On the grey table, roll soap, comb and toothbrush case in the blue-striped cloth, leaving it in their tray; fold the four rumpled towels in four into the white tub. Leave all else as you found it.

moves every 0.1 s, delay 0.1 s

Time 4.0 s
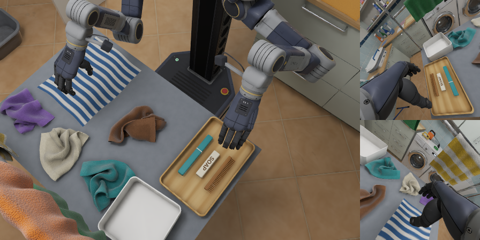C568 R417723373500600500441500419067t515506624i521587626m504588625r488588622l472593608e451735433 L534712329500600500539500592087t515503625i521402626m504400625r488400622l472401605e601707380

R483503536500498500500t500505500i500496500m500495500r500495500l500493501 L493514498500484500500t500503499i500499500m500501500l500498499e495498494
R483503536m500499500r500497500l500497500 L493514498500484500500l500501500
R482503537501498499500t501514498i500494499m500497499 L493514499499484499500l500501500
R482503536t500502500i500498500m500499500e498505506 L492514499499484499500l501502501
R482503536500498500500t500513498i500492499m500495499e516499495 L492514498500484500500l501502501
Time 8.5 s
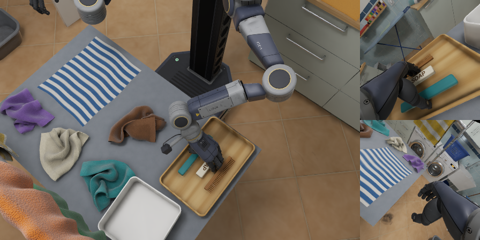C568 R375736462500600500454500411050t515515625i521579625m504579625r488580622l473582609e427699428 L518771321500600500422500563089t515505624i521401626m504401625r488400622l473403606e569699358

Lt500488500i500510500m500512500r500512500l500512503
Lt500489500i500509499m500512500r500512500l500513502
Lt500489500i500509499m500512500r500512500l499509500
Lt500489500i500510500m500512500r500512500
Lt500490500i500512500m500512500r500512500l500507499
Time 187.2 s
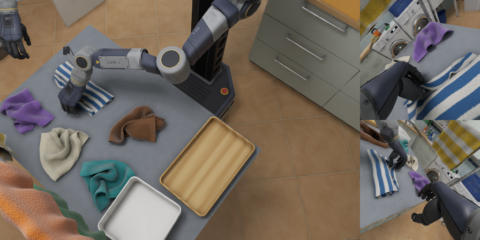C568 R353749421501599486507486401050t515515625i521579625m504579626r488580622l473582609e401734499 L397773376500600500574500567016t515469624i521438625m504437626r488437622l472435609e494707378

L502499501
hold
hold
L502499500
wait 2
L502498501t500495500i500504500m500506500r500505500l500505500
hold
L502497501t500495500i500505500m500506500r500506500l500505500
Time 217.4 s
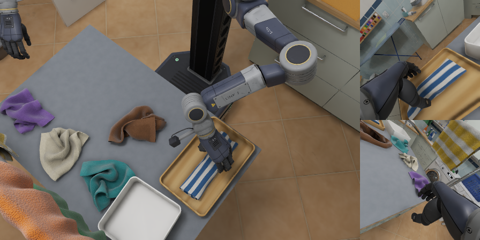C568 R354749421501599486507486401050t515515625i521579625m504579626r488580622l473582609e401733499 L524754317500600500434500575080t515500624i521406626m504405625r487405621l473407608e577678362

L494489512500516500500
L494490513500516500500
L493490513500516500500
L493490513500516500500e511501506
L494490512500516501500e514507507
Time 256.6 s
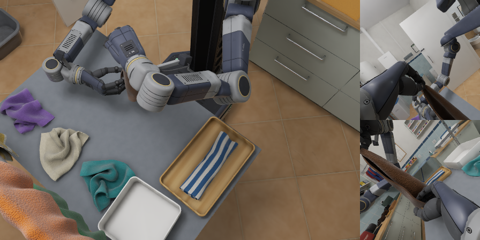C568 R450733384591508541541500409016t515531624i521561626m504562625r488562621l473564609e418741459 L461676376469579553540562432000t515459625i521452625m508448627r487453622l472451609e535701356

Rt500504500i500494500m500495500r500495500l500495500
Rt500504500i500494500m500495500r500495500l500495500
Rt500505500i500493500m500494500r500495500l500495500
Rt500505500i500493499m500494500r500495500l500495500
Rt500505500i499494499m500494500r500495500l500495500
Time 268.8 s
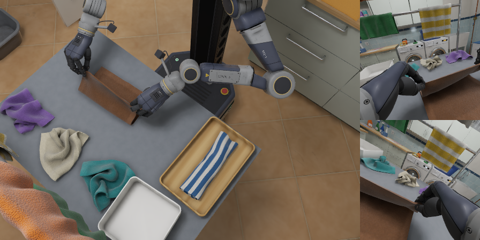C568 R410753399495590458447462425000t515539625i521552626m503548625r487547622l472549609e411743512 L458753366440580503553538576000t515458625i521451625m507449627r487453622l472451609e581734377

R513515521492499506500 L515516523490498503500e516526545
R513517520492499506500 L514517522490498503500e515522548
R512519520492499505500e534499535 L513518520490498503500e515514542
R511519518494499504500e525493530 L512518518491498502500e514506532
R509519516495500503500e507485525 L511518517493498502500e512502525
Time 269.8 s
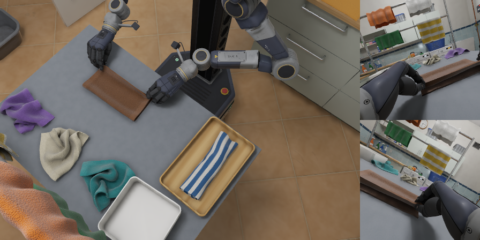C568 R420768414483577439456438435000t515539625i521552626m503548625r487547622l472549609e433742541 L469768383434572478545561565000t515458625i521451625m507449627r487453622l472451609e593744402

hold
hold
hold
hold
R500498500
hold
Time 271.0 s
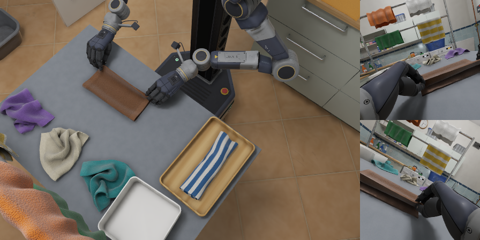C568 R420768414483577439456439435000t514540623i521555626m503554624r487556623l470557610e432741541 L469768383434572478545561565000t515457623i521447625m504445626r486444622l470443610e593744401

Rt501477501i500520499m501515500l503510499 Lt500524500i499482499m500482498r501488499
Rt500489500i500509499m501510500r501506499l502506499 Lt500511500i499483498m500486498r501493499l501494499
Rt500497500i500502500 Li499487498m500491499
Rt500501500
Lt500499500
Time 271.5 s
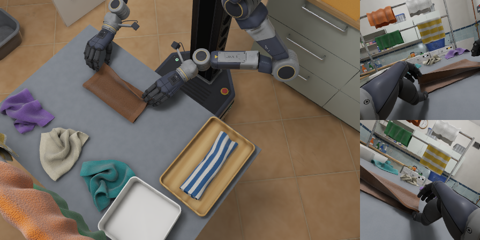C568 R420768414483577439456439435042t515518624i521575625m504574625r488574622l473577610e432741541 L469768383434572478545561565046t515482624i521420624m504420624r488425622l472424609e593744401

Li500499501m501502500
Li500501501m501504501
L501500501i500503501m500505501
R503499504e499496504 L506504505501500499500i500503501m500505500e496485471
R505499509e496490508 L510503506i500503501m500505500e482463432
R506497514500499501500e492483511 L506495503499500500500i500503501e470458427
R504494518501498501500e489474515 L501493500498500501500m500503500e476474458
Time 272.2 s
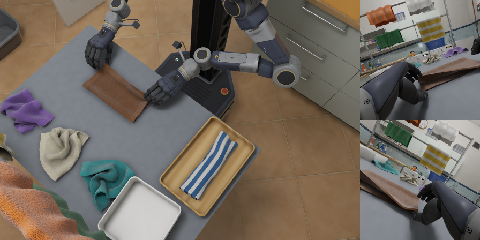C568 R421768416483577439456438435041t515519624i521575625m504575625r488575622l473577610e432739543 L472769385434573479545560566042t515481624i521423625m504424625r488425622l472423609e590736387

R503494518501498500500e489474513 Li500502500e490491486
R502496511e494486507
R502498503500499500500e498496501
hold
hold
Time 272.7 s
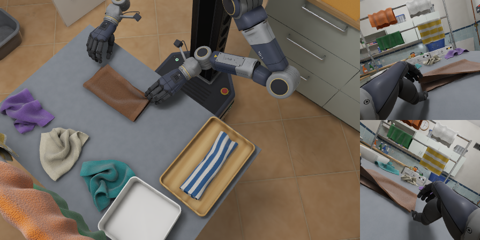C568 R422766422484578439458439433041t515519624i521575625m504575625r488575622l473577610e428730548 L472768385434572478545561565039t515481624i521426626m504427625r488425622l472423609e584729376

hold
Lm500498500r500498500l500498500
Lm500489501r500486501l503498501
Lm500485502r500486501l503490499
Lm500485502r500485500l502490498
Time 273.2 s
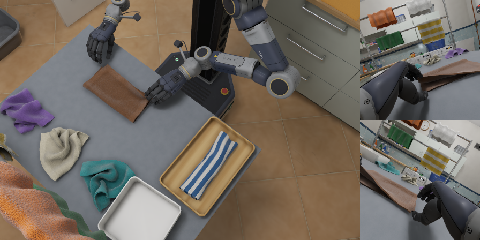C568 R422766422484578439458439433041t515519624i521575625m504575625r488575622l473577610e428730548 L472768384434572478545561565042t515481624i521426626m504420626r488417623l474421610e584729376

Lm500486500r500486499l500489498
Lm500488499r500489499
Lm500489498r500492499l499495499
Ll499495498
Lm500497499l499495498
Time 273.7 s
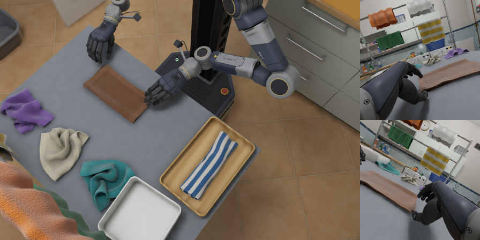C568 R422766422484578439458439433041t515519624i521575625m504575625r488575622l473577610e428730548 L472768384434572478545561565053t515481624i521426626m504399626r488398622l474407607e584729376

Ll499497499
hold
Ll500499500
Ll500499500
R500500501 Ll500498499
Re488493497 Ll499497498
Re475486492 Ll499497498
Re469482488 Ll500499500
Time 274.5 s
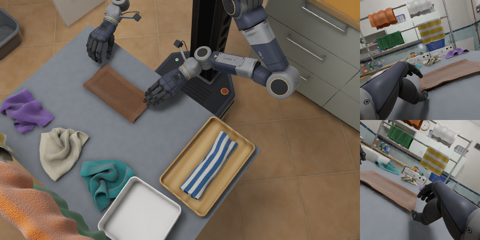C568 R422766422484578439458439433041t515519624i521575625m504575625r488575622l473577610e426729547 L472768385434572478545561565054t515481624i521426626m504398625r488398621l472400604e584729376

Re469480486 Ll501503502
Re470480483 L501499501l500501501
R499498502e475480484 L501498501t500514500i500486500m500514500r500514500l500510504
R494493506501501499500e485478495 L500490501502501498500t500515500i500485500m500513500r500513500l500507503
R488488510501502498500e495476506 L499483500504502495500r500509500
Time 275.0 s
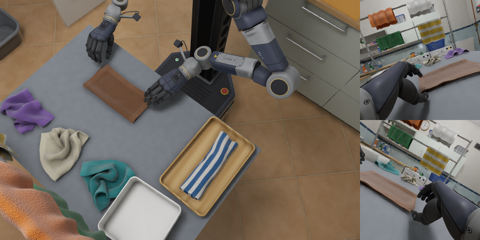C568 R421765423485578439458439433041t515519624i521575625m504575625r488575622l473577610e410718540 L472767384434572478545561565060t515487625i521418626m504405625r488406622l472406607e584729376

R484486512501501499500 L495481501504506493500l500502501
R484487512502499500500 L491482502503510492500l500501500
R486491509502497500500 L489487502501513492500
R488494506501496500500 L488491501499514493500
R490496504501496501500 L488494501499514493500
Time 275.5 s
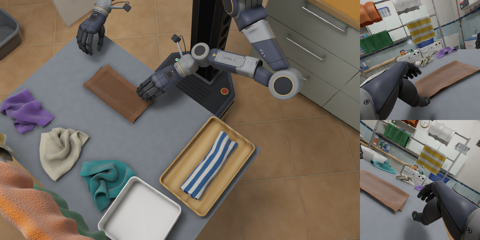C568 R413760428487580441458442430041t515519624i521575625m504575625r488575622l473577610e410704545 L468759385443581492563550559069t515495624i521411626m504410625r488410622l473412609e581717367

R491497504501496502500 L488495501498515493500
R492497503500496502500 L487496501498515494500e479460485
R493498503500495501500 L487497501498514494500
R493498503501495501500 L488497501498514494500
R493498503501495501500e507501505 L488496501498515494500
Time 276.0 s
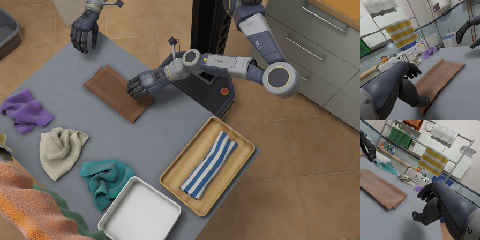C568 R408759429490580441465442426041t515519624i521575625m504575625r488575622l473577610e414701549 L460757386453588504583542537069t515495624i521411626m504410625r488410622l473412610e571696358

R493497502500495501500e511508508 L487497501498515494500
R492499503501496502500e510508507 L487498501498514494500
R491500505502497502500e492483495 L488499502498514494500
R493498503501496502500e476461483 L488500502497515494500
R495497501500496502500e480466485 L487501502497515494500
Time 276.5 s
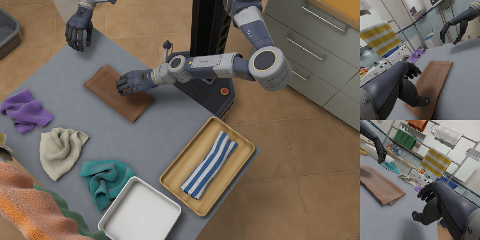C568 R404758431492582443473443422041t515519624i521575625m504575625r488575622l473577610e416699551 L454757387466593512594533511069t515495624i521411626m504410625r488410622l473412610e557677357

R496498501500496501500e486475486 L488502501497514494500
R498501502500496500500e476460469 L489502502496514494500
R496499502500497502500e471448454 L489503503495514495500
R495497501e482463464 L488506503495514495500
R498498500e493485484 L490506502496513496500
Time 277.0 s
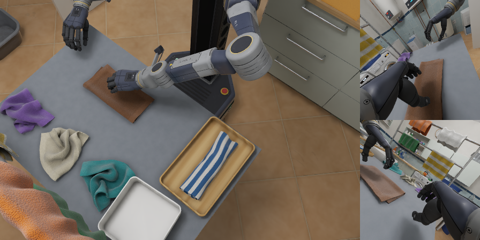C568 R401757432494582442480442421041t515519624i521575625m504575625r488575622l473577610e403677536 L447759388481597512596521482069t515495624i521411626m504410625r488410622l473412610e542667359

L495503502498508498500
R501499501
L502499501499500500500
hold
hold
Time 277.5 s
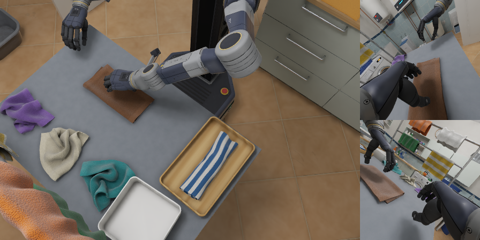C568 R401757432493581442480442421041t515519624i521575625m504575625r488575622l473577610e402673532 L445760389485598511594518472069t515495624i521411626m504410625r488410622l473412610e535666360

hold
L500501500500501500500
L497504501498506498500
L493508501497511497500
L491509502496514496500
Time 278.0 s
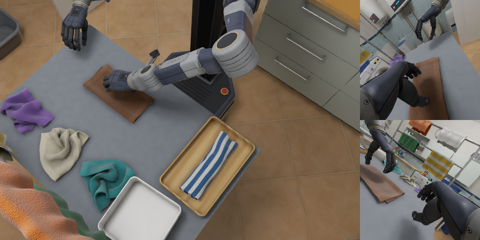C568 R401757431493582442480442421041t515519624i521575625m504575625r488575622l473577610e402673532 L444762389487599510593515466069t515495624i521411626m504410625r488410622l473412610e533666360

L491510502495514496500
L491510502495514496500
L493511502495514496500
L495511502496510497500
L497511501498506498500
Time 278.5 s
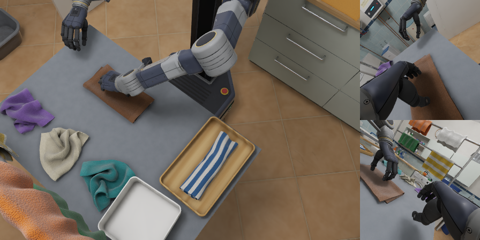C568 R400757432493582442480442421041t515519624i521575625m504575625r488575622l473577610e402673532 L439768389497600503582504442069t515495624i521411626m504410625r488410622l473412610e521669363

L499511500499503499500
L501510501
L501505500
hold
hold
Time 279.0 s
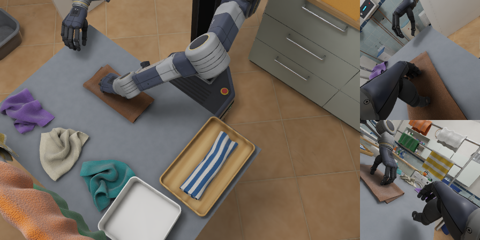C568 R400757432493582442480442421041t515519624i521575625m504575625r488575622l473577610e402673532 L438772389499600502579502439069t515495624i521411626m504411625r488410622l473412610e517672364

Lt500496500i500503500m500504500r500504500l499501500
Lt500488500i500511500m500512500r500512500l499509500
Li500511500m500512500r500512500
Lt500488500i500511500m500511500r500510500
Lt500497500i500501500m500501500r500504500l500501499
Lt500492499i500503499m500502499r500504500l500503499
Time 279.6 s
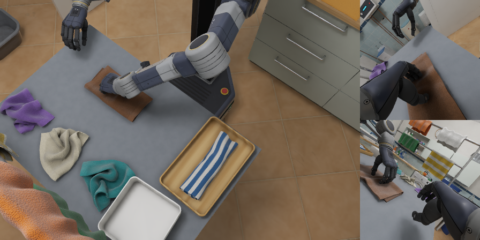C568 R400757432493582442480442421041t515519624i521575625m504575625r488575622l473577610e402673532 L438772389499600502579502439049t515486625i521422626m504422625r488423622l473422610e517672364

Lt501489498i500505499m500503499r500504500l500504500
hold
Lt500492499i500505500m500504500r500503500l500503500
Lt500494500i500504500m500505500r500503500l500504500
Lt500496500r500503500
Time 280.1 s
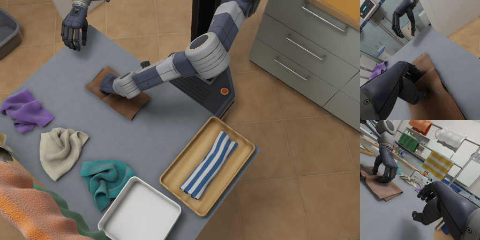C568 R400757432493582442480442421041t515519624i521575625m504575625r488575622l473577610e402673532 L438772389499600502579502439035t516476623i521427625m504425625r488428622l472426609e517672364

Lt500498500i500503500m500504500r500504500l500504500
Lm500503500r500504500l500504500
Li500503500m500503500
Li500502500r500502500l500502500
Lt500501501i500501500m500502500r500502500l500502500
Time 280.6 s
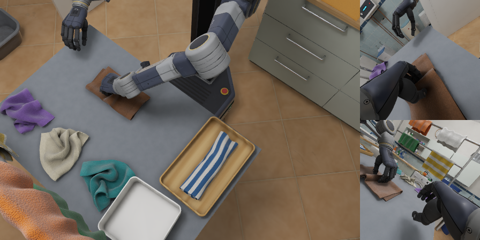C568 R400757432493582442480442421041t515519624i521575625m504575625r488575622l473577610e402673532 L438772389499600502579502439028t516473623i521431625m504430625r488434622l472432609e517672363

hold
Lt500499500i500501500m500502500
Lt500494499i500504499m500504499r500502500l500501500
Lt500492498i500505499m500504499l500501500
Li500505499m500504499l500502500
Lt500495499r500501500
Li500503500m500502500r500501500
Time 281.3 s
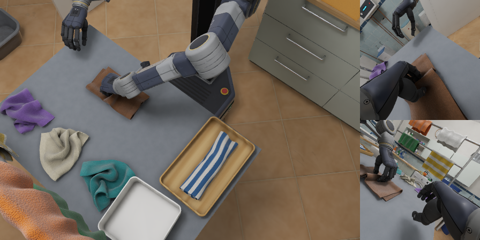C568 R400757431493582442480442421041t515519624i521575625m504575625r488575622l473577610e402673532 L438772389499600502579502439018t516468623i521435624m504434624r488437622l472435609e517672363

Lt500496500m500502500r500502500l500501500
Lt500496499i500503500m500503500l500502500
Lt500495499i500503499r500502500l500502500
Lt500495499i500504499m500503500r500503500l500502500
Ll500502500
Lm500502500
Lt500495499i500503500m500502500l500502500
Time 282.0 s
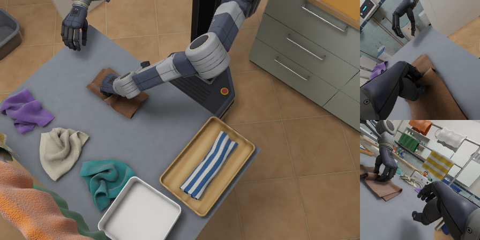C568 R400757432493582442480442421041t515519624i521575625m504575625r488575622l473577610e402673532 L438772389499600502579502439012t516465623i521439624m504438625r488441622l472439609e517672363

Lr500501500
Lt501489497i500506499m500504499r500502500
Lt502478492i499512496m501507498l500502500
Lt503471486i499516493m501509496r500502500
Lt503472486i499516494m500509497r500503500l500502500
Lt503472486
Li499516494l500501500
Lt503471485i499518493m501509496r500503499l500502500
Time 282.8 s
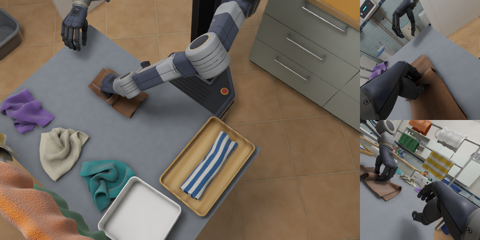C568 R400757432493582442480442421041t515519624i521575625m504575625r488575622l473577610e402673532 L438772389499600502579502439004t516461623i520442625m503442625r488445622l472443609e517672363

L501499500i500518493
L501495500m501509496
L501491500r500502500l501501500
L501488501t503470485m501510496
L501487500l500501500
L501487500i498518492
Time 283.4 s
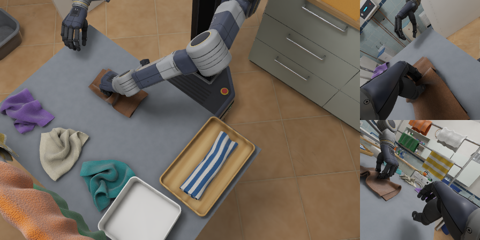C568 R400757431493582442480442421041t515519624i521575625m504575625r488575622l473577610e402673532 L438768389499600502579502439004t517461623i522442625m505443625r487447622l473445609e517670364

L501488500i498519492m500510496l500501500e505497499
L501488501r500501500e506499498
L502490501
L501494500t503469485r500502500
hold
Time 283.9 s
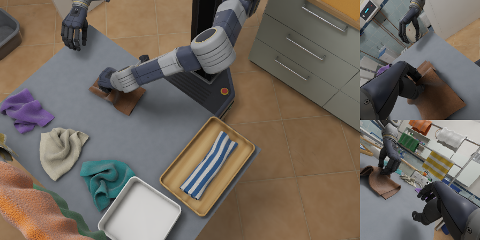C568 R400757431493582442480442421041t515519624i521575625m504575625r488575622l473577610e402673532 L438763389498600502579502439003t516461623i520442625m505444625r487447622l473446609e520667364

L501499500
Li500520492r500501499l500501500
Lm500510495
Lt503469484m500511495
L502499499r500501500
Lt502468484
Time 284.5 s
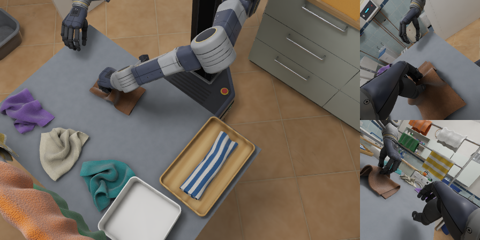C568 R400757432493582442480442421041t515519624i521575625m504575625r488575622l473577610e402673532 L438763389499600502579502439003t518461623i523442626m504443625r487448622l472447609e520667364

hold
hold
L502494501l500501500
L502488501i496520491r500501500e505497499
L501485500m501511495e508499497
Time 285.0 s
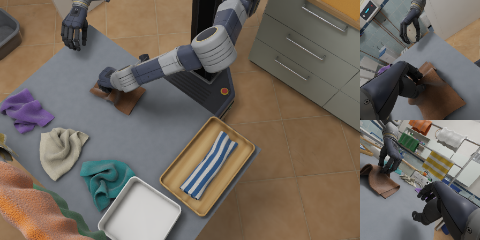C568 R400757431493582442480442421041t515519624i521575625m504575625r488575622l473577610e402673532 L438761389499600502579502439003t518461624i523442626m504444625r487449622l472448609e520666364

L501485500e508500497
L501485500e507499498
L501485501i503521492e506497499
L501485501
L502486500
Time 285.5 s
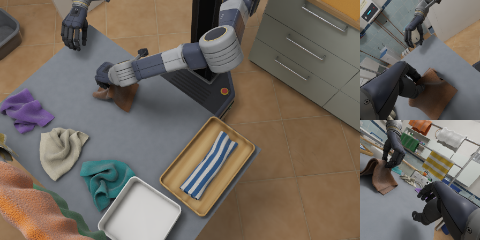C568 R400757431493582442480442421041t515519624i521575625m504575625r488575622l473577610e402673532 L438753389498600502579502439003t516461624i519442626m504444625r487449622l472448609e524665363

L502491500t503467483i500521491r500501499
hold
hold
hold
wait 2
Le503510495
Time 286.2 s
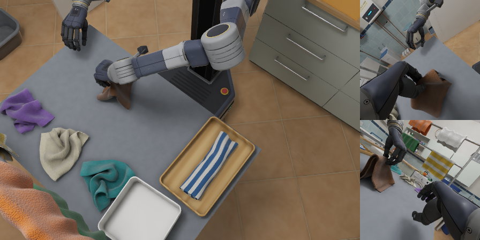C568 R400757431493582442480442421041t515519624i521575625m504575625r488575622l473577610e402673532 L438750389499600502579502439003t517461624i520442626m504444625r487450621l472448609e526662364

Le507517491
Le508521490
Le507523490
Le507523491
L501497500e506520493
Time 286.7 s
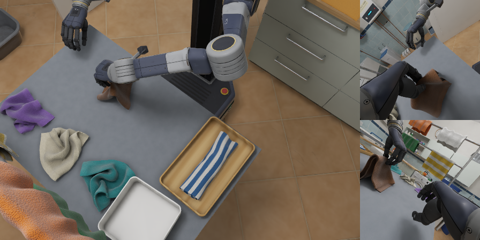C568 R400757431493582442480442421041t515519624i521575625m504575625r488575622l473577610e402673532 L438750389499600502579502439003t517461624i520442626m504444625r487450621l472448609e529671360

L501493501e504509497
L501488500e502498500
L501486500e501492502
L501486500
L502486501
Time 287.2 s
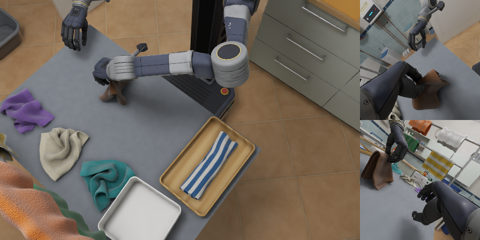C568 R400757431493582442480442421041t515519624i521575625m504575625r488575622l473577610e402673532 L438746389498600502579502439003t517461624i520442626m504444625r487450621l472448609e531674358

L501486501
L501487501
L501489500
L502494500
hold
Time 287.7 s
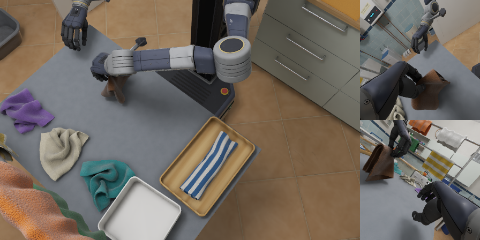C568 R400757431493582442480442421041t515519624i521575625m504575625r488575622l473577610e402673532 L438739389498600502579502439003t517461624i520442626m504444625r487450621l472448609e532670359

hold
L501499500
hold
hold
hold
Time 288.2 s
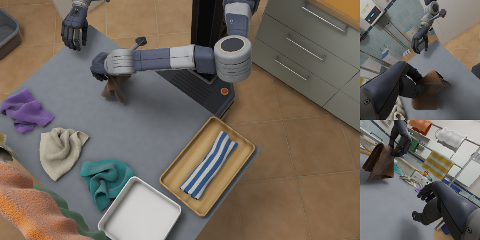C568 R400757431493582442480442421041t515519624i521575625m504575625r488575622l473577610e402673532 L438739389499600502579502439003t517461624i520442626m504444625r487450621l472448609e532670359

Le502515495
Le503527492
Le503533492
Le503537493
Le499537496
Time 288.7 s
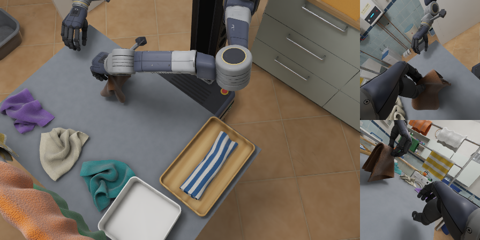C568 R400757432493582442480442421041t515519624i521575625m504575625r488575622l473577610e402673532 L438739389498600502579503439003t517461624i520442626m504444625r487450621l472448609e534679357

L501500501e498537498
Le496541501
Le496540503
Le493538506
Le491537508
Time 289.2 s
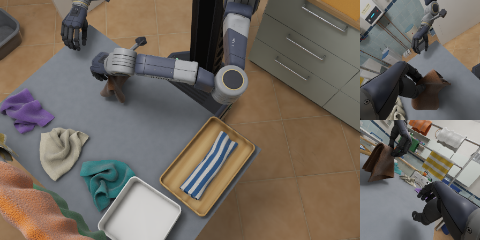C568 R400757432493582442480442421041t515519624i521575625m504575625r488575622l473577610e402673532 L438739389498600502579503439003t517461624i520442626m504444625r487450621l472448609e533700356

Le489537511
L501499501e488537514
Le486533516
Le485531518
Le484529519
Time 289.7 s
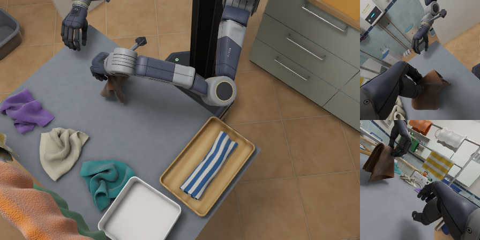C568 R400757431493582442480442421041t515519624i521575625m504575625r488575622l473577610e402673532 L438739389498600502579503439003t517461624i520442626m504444625r487450621l472448609e528720363

Le483526521
Le483524522
L502498499e484519521
L503493492500497501500e492509511
L505487484501493502500e501500500
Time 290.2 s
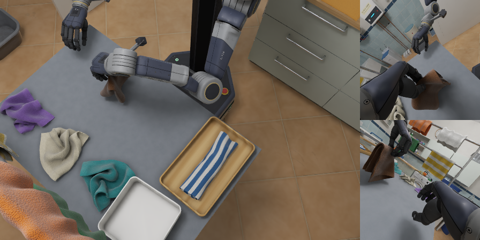C568 R400757432493582442480442421041t515519624i521575625m504575625r488575622l473577610e402673532 L438739389498600502579503439003t517461624i520442626m504444625r487450621l472448609e519734374

L507481476501490503500
L508477471501488503500
L509478469501487504500
L511482468501487504500
L512485466501487505500
